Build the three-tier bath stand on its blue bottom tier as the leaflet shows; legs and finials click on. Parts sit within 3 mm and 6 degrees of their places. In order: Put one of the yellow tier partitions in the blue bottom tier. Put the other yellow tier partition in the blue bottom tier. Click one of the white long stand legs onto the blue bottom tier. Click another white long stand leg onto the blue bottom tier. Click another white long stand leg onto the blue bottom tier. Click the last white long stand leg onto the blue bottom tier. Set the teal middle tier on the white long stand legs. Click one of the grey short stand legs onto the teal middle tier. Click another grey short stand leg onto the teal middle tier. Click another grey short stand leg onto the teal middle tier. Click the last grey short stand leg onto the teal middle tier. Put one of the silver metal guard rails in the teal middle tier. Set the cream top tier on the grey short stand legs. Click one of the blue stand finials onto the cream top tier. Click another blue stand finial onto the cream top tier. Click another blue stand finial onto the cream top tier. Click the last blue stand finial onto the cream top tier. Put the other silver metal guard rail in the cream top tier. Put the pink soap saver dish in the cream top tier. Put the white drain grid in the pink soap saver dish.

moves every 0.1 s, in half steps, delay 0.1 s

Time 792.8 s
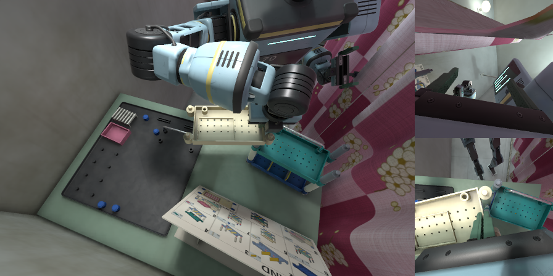C563 R541620321502597526600500491002e469573340 L625626384488419443492443582110e616670492

R604498458501534502500e597490474
R603498455498532501500e599492479
R602500453498532501500
R602498451498530501500
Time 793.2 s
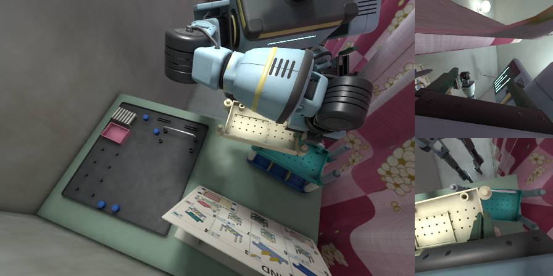C563 R564619312508596525594501466002e491571335 L625626384488419443492443582110e616670492

R600500452498528501500
R585500457498524501500
R564504466498518501500
R542504475498512501500
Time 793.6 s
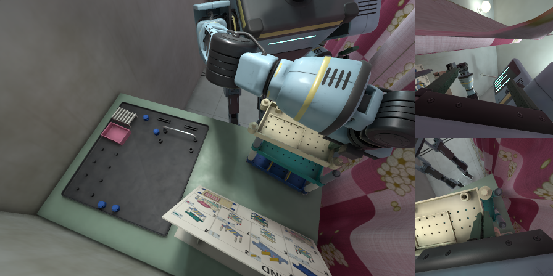C563 R583620304512597523586501450002e512574334 L625626384488419443492443582110e616670492

R524506483500508500500
R511504490500504500500
hold
R500500500501500502500
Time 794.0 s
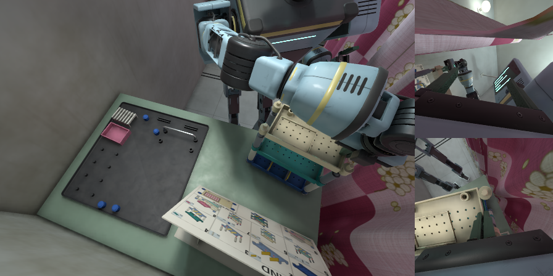C563 R587621301514597522584500446002e517576334 L625626384488419443492443582110e616670492

hold
hold
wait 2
R497506503503500501500
R496514506
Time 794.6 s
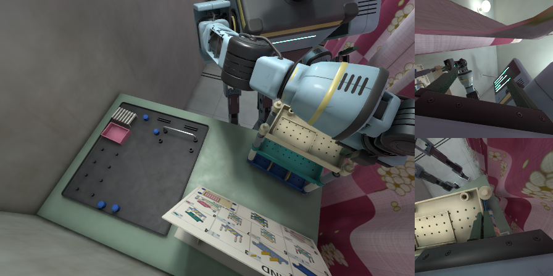C563 R586621301513597523584501446002e517577334 L625626384488419443492443582110e616670492

R497520503503500501500
R498520501
R500518500
R500516500
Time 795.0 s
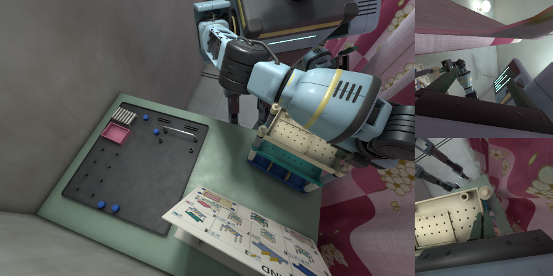C563 R586626302513596523584502446002e515578333 L625626384488419443492443582110e616670492

R498512501
R498508501
hold
R500502500
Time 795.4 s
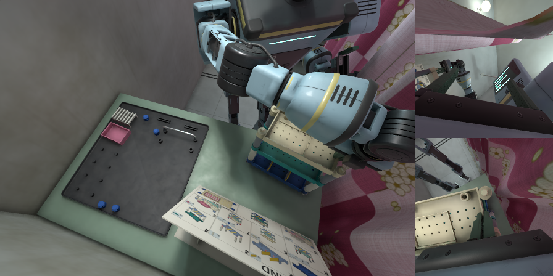C563 R586627302513596524584502446002e515579333 L625626384488419443492443582110e616670492

hold
hold
R500502500500500500540
R500498500
R500490500
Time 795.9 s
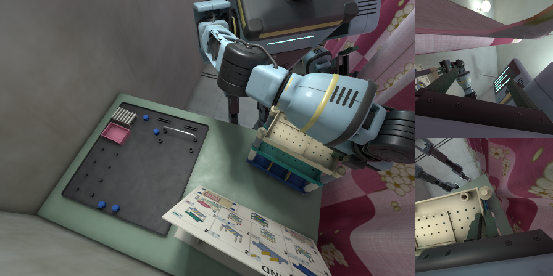C563 R586627302514596524584502446025e515579333 L625626384488419443492443582110e616670492

R499478503
R491466505498496501500
R480458509498490501500
R456466519498480501500
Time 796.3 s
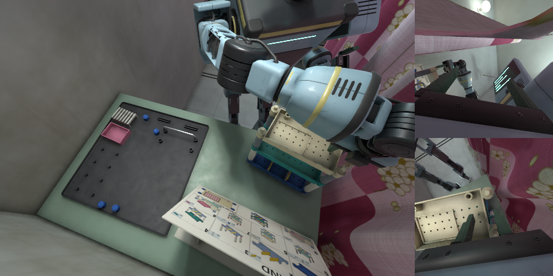C563 R584621303512596523586501449042e514576334 L625626384488419443492443582110e616670492

R430482530499468503500
R409490537498464501500
R402492542498464501500e398480509
R399492545498466501500e398482516
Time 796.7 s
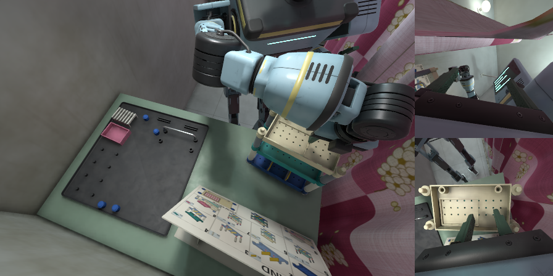C563 R566618310506597523596501472042e495571335 L625626384488419443492443582110e616670492

R399494545498468501500e399490519
R399494545498470501500e400496523
R398494543498472501500e406500528
R398496543498474501500
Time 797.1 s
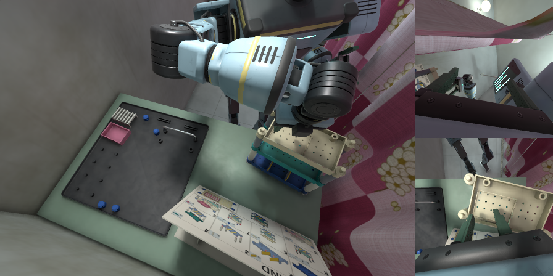C563 R544616319501598521600500494042e473570340 L625626384488419443492443582110e616670492

R399502545500474500500
R401514544500476500500
R404532541500478500500
R408544540500480500500
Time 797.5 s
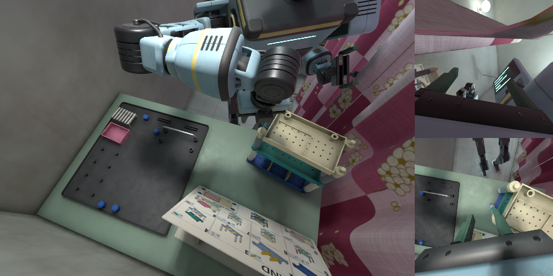C563 R522620328498598520599500512042e453576348 L625626384488419443492443582110e616670492

R412552538498482501500
R414554538498482501500e424548551
R414552538500482500500e429548558
R412550538500482500500
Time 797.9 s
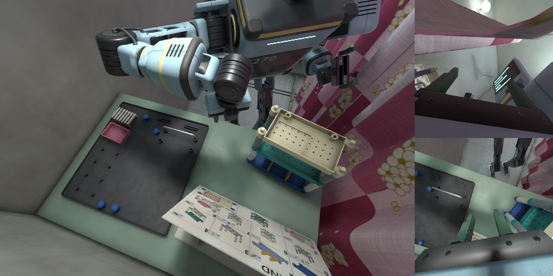C563 R503631336495598518597500525042e436586359 L625626384488419443492443582110e616670492

R412552540500482500500
R412552540498484501500
R410550539498484501500
R410548539499484498500
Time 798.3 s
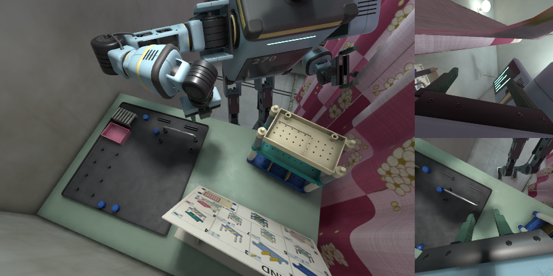C563 R483642344493599516593500537042e422601376 L625626384488419443492443582110e617670492

R410546539499484498500
R410546539498484501500
R410546539498484501500
R410546539500484500500e490538615
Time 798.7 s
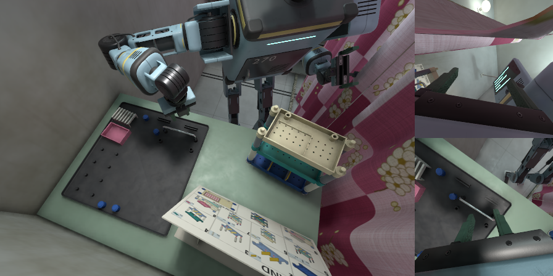C563 R464652353493599514588500548042e416616400 L625626384488419443492443582110e617670492

R408544540498484501500e498508619
R406542540498486501500e506486616 Le500500500
R407542542498486501500e513472607
R406542540498486501500e517468595
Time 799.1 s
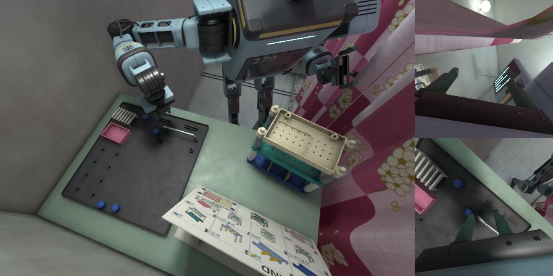C563 R444662361492599512582499557042e417615425 L625626384488419443492443582110e617670492

R410540539498486501500e521482580
R424536532498488501500e519496561
R443534524498490501500e515502544
R463526517500494500500
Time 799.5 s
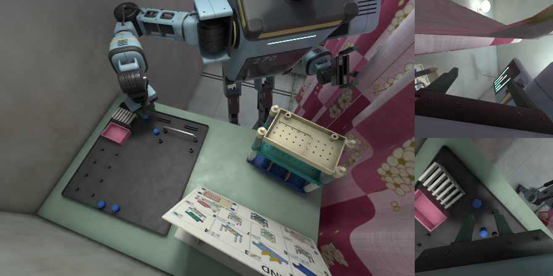C563 R427670368491599511576500565042e421613439 L625626384488419443492443582110e617670492

R478520510
R489512504
hold
hold
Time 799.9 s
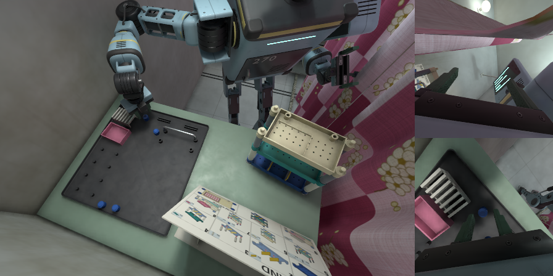C563 R424673369491599511576500565042e421613441 L625626384488419443492443582110e617670492

hold
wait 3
R497510499500498500500
R495520497
R495530497
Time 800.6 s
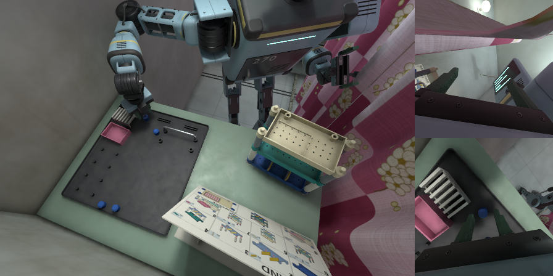C563 R424675369491599511575500566042e421613440 L625626384488419443492443582110e617670492

R497534499
R500528500e499508498
R500520500
R500510500
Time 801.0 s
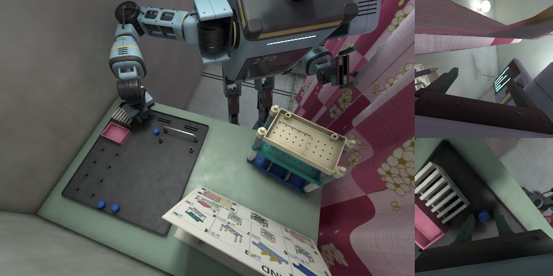C563 R423681369491599511575500566042e421614439 L625626384488419443492443582110e616670492

R500504500
hold
hold
R500500500497500499460
R500500500499500498460
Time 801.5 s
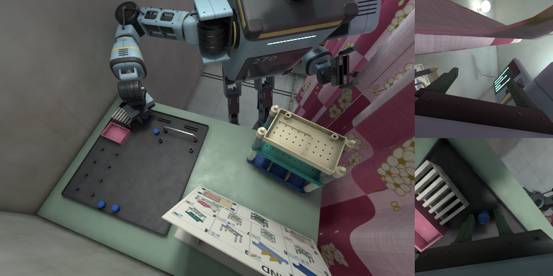C563 R423682369491599511575500566040e421614439 L625626384488419443492443582110e616670492

R500498500500500500467
hold
hold
hold
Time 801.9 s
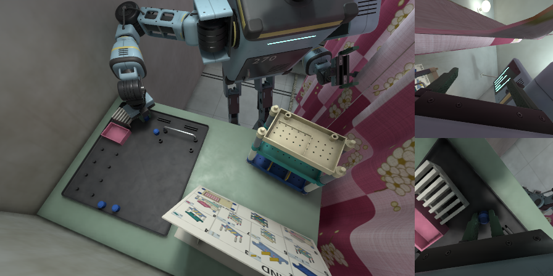C563 R423681369491599510575500566022e421614439 L625626384488419443492443582110e616670492

R502488499
R506472498500498500500
R516458492500494500500e499502498
R532452483500490500500
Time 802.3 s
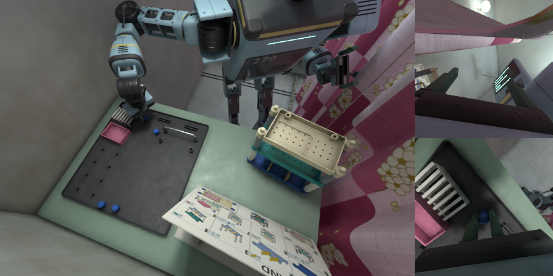C563 R425676368491599510574500567022e421613440 L625626384488419443492443582110e616670492

R557450468500484500500
R577450459502478499500
R586450456502476499500e478498429
R586452456500476500500e482500415
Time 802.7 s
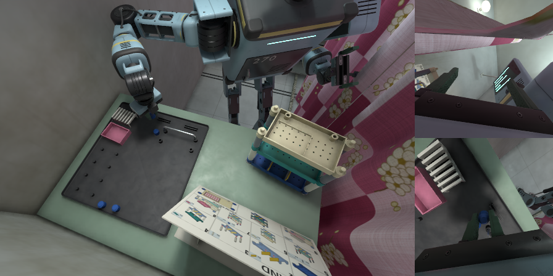C563 R440665361489599509563500578022e417612428 L625626384488419443492443582110e616670492

R586452454499476498500e486498403
R586452454501476497500e489492398
R586454456502476499500e496490389
R586454456500476500500
